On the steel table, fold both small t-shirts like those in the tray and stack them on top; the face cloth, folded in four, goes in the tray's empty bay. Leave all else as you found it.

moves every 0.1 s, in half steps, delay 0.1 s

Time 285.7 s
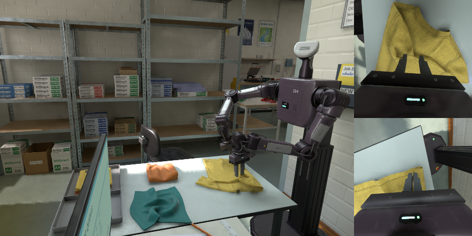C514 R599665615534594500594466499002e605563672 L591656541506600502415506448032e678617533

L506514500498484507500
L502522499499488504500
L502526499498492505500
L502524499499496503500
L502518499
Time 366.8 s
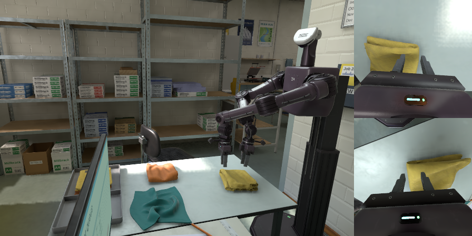C514 R602655566486598487505488401042e618563645 L572655564501599488495512599042e609552519

R496534501 L509536501503500501500
R500532500502500499500 L504532501
R502528499 L503528501
R503524501e503504490 L502524499
R502522499 L502522499
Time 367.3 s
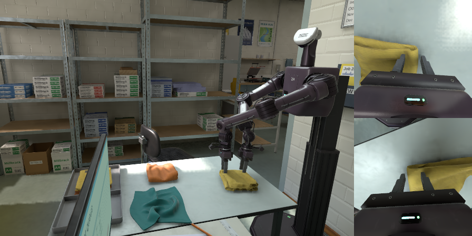C514 R601663566486598489505490401042e620566642 L573663564501599489494511599042e610556520

R502518499 L504518499
R502512499 L502510499
R502506499 L502506499
R503504501
hold
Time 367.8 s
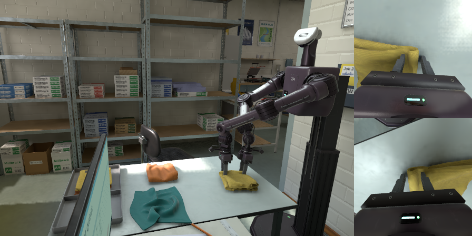C514 R601666565486598489505489401042e621567641 L573667564500599489494511599042e611558522

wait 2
R503504501502500499497 L502504499502500499497
R503506501 L502506499
hold
R501506502500500500500
L503504501503500501497
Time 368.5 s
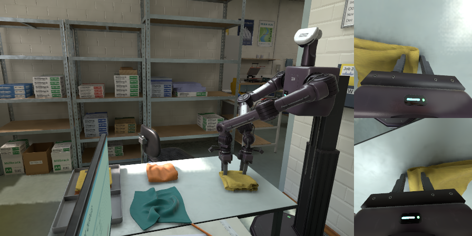C514 R601666565487598488505489401039e621567641 L573667564501599489494511599040e611558522

R501506504502500499497
L503506503502500499497
R501506504503500501497
L503506503502500499497
R502506506502500499497
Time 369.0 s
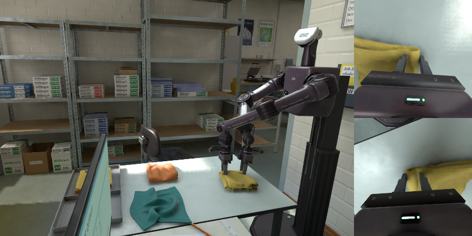C514 R601666564486598488506489401033e621567641 L573667563501599489494511599032e611558522

L503506503502500499497
R500506506503500501497
L503506503503500501497
R501506508502500499497
L503506503502500499497
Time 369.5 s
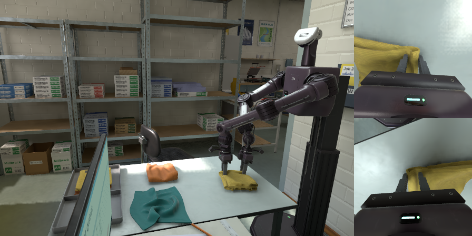C514 R601666564487598488506488401027e621567641 L573667563500599489494511599028e611558522

R500506506503500501497
L504506505502500499497
R502506506502500499497
L504506505503500501497
R500508506503500501497
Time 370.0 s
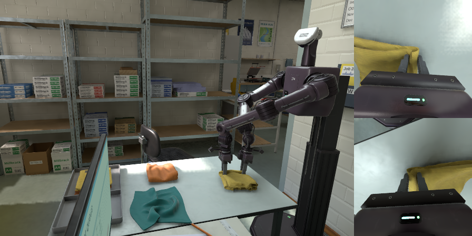C514 R601666565487598488505488401022e621567641 L573667563500599489494511599022e611558522

L503506503502500499497
R502506506502500499497
L505506502502500499497
R502508506502500499497
L503508503502500499497
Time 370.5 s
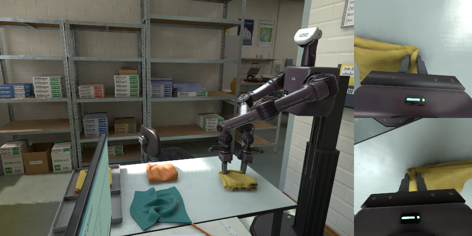C514 R601666565487598488505488401017e621567641 L573667563500599489494511599019e611558522

hold
hold
hold
R502506506503500501494 L504506501500500500494
hold
R501506504502500499496 L503506501502500499495
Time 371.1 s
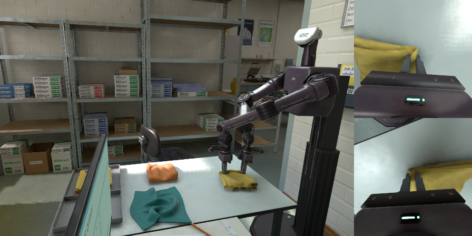C514 R601666565486598488505489401013e621567641 L573666563501599489494512599014e611558522

hold
R501506504502500499497 L504506501501500502497
hold
R501506504502500499497
hold
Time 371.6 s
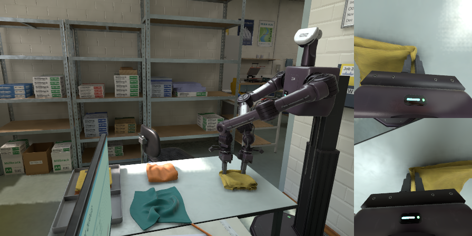C514 R601666565487598488506489401009e621567641 L573666564500599489494511599009e611558522

L504506499502500499497
hold
R501506504501500502497
hold
R501508504502500499500
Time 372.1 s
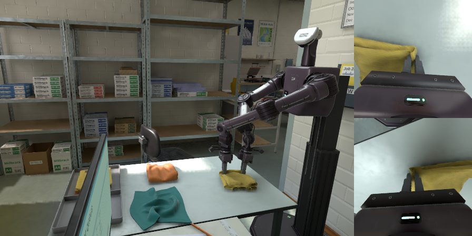C514 R601666565486598488506489401008e621567641 L573666564500599490494510599008e611558521

hold
hold
R501506504500500500497 L504506499499500498497
R501504504 L504504499499500498504
R502502506502500499500 L502500499500500500500
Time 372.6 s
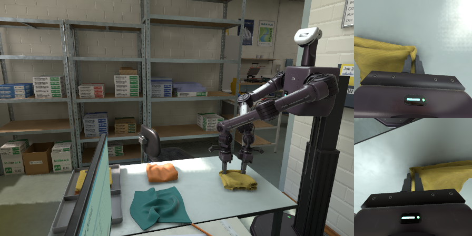C514 R601666565486598488506489401008e621567641 L573666564501599489495511599008e611558522

R503500503 L502498499
R503494501 L502494499
R503490503 L502488499
R503486503502500499497 L502484499
R503480501 L502480499
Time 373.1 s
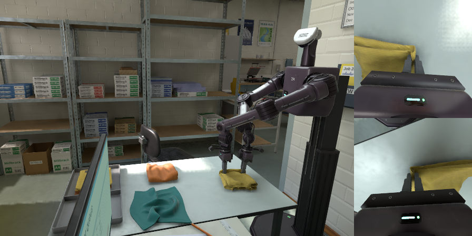C514 R601664565487599489506490401007e620567641 L573664564501599490495511599008e611557520

R503476501 L502474499503500501500
R503472501501500502500e491484499 L502470499
R503468501503500501500 L502466499
R503464501 L503462501
R503456501502498499500 L502458499502498499500
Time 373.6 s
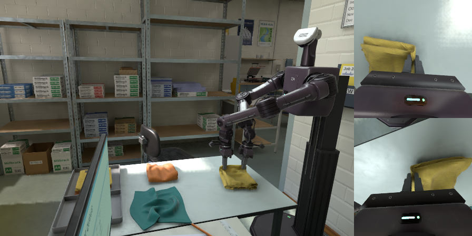C514 R601656565487599490506491401007e618563642 L573656563500600491495509599008e610553516

R501450504 L502452499504496499500
R501446504504496501500 L504444499504496499500
R503444503504494501500 L503440497504496499500
R503438501504496501500e485468495 L501438497504494499500e493458486
R501438504504496501500e480454492 L504438499e488442491
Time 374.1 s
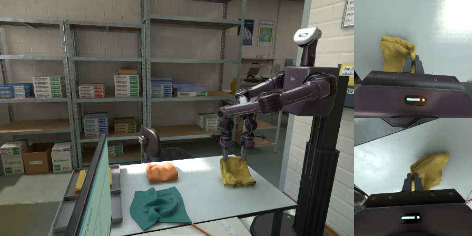C514 R601640566486599493510494401007e615557642 L573641563501600495490505599008e609544509

R501440504504496501500e478440491 L502440499502496499504e492438495
R502444506504494501500e480430492 L502444499504494499500e492442495
R502446506502488499500e484430497 L504446501504486499500e495448493
R503448509502480499500e488436507 L504448501503480497500e497456499
R502450516503476501500e492438513 L505448502501478497500e500458500
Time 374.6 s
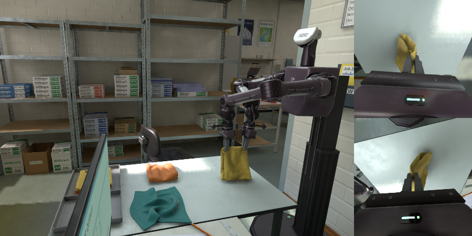C514 R601626567487599494517497402007e611542641 L573627562502600498482503598007e607531506

R502450523503476501500e494436519 L508450505502476499500e501462497
R501452527502476499500e499436526 L510452505504476499500e504462494
R502452529502476499500e502440529 L510452505503476497500e505462496
R501456533502476499500e506454534 L510454505501476497500e505464496
R501460533502476499500e507468538 L512458504501476497500e506466498
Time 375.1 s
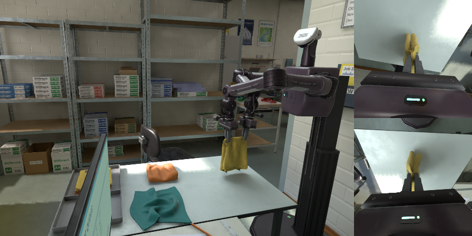C514 R601612574488599493542499409007e610522649 L575612563505600501458501591007e609517504

R501462533503476501500e509472535 L515464505503476497500e507468495
R501466532503474501500e512464532 L515468505503476497500e506470498
R503470531500472500500e514456533 L517470507502472499500e507480495
R503474531500470500500e516464537 L519472506502468499500e505490492
R503476533500468500500 L522474509502468499500e506486494
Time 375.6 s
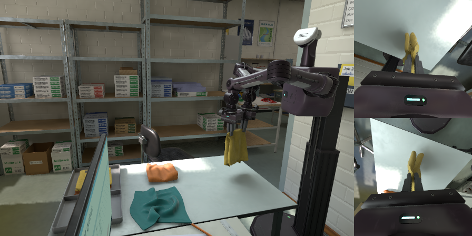C514 R601603583489599491564500423007e614512659 L579603565506600505436500577007e611510501

R503478533500468500500 L525476510501468497500e507482495
R501480533500468500500 L527480511501468497500e506490494
R501480533502468499500 L529480511502468499500
R503482531502468499500 L529482511502468499500
R503484525500468500500 L529486509501468497500
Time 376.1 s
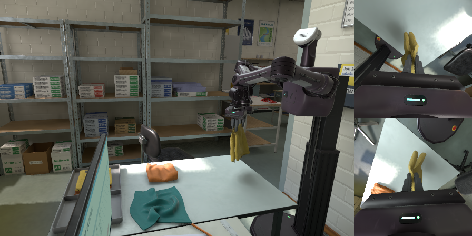C514 R601598592493599488584500446007e619508669 L586598567505600508416500554007e614508497

R502486523500468500500 L527488509501468497500
R502488523500470500500 L527488511502470499500
R500490519500472500500 L527488509502472499500
R500490517500474500500 L524490508502474499500e505490496
R499492515500476500500 L522492507502476499500e506480500
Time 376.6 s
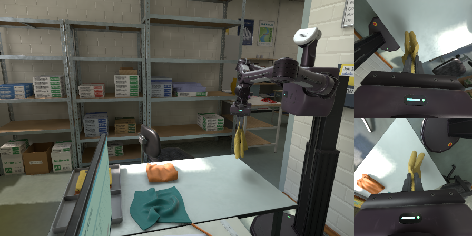C514 R601595597496599486595500470007e622507675 L592595570503599511405500530007e614509495

R500494513502478499500 L522492507502480499500e505486496
R502494510502482499500 L519494506502482499500
R501494508500484500500 L517496505502482499500
R500496506500486500500 L515496505502484499500
R500498506500488500500 L515496505500488500500
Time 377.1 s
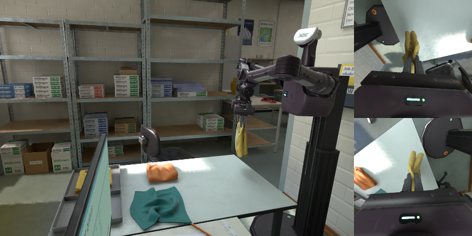C514 R601593600499599486599500489007e624506678 L597594572502599513401500511007e616507493

R502498506501490502500e503494501 L511498502500492500500
R501498504501492502500 L510498503500492500500
R503498501500494500500
L504498501500498500500
hold
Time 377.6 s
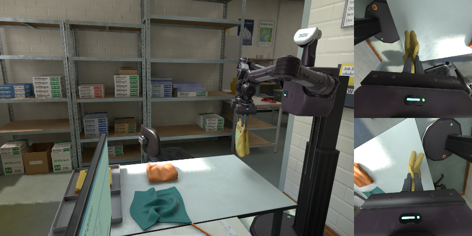C514 R601593601499599486600500495007e625505678 L599593572501599513400500505007e616507493

hold
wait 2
R504498499 L503498497
L505498496
hold
hold
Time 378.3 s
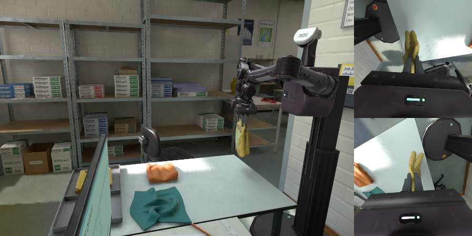C514 R601593601499599486600500495007e625505678 L600593572501599513400500505007e616507493

L503500501500498500500
hold
L502498499
hold
L502498499
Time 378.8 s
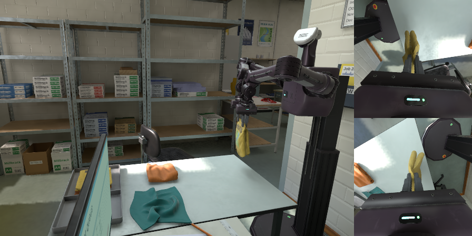C514 R601593601499599486600500495007e625505678 L600593572501599513400501504007e616507493

hold
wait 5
B500498501
B500494502
B501489502
B502484502
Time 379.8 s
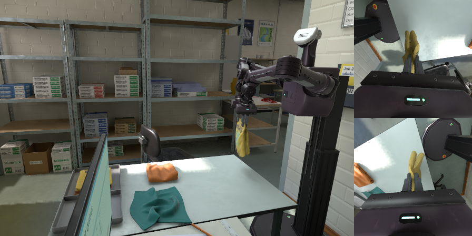C514 R601593601499599486600500496007e625505679 L600593572501599514400501504007e616507494

B502480503
B502476505
B502471506
B502467506
B503464507
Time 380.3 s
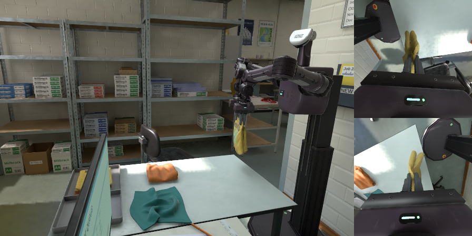C514 R600593613500599486600500497007e622505693 L599593585501599514400501502007e617507508

B503460507
R501500502 B504456508
B504453509
B504450509
B504447510
